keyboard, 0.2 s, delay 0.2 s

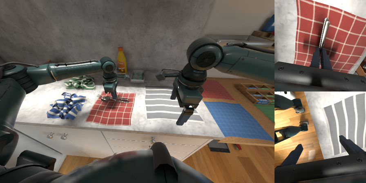R 153 288 222, -1 100 1, 10 -1 100, 110. L -140 402 401, -1 100 0, -8 0 -100, 7. Base. Head 12 42. Camera 1362, 0 67 74, 100 0 0

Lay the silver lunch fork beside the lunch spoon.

L> d1 f5 x1
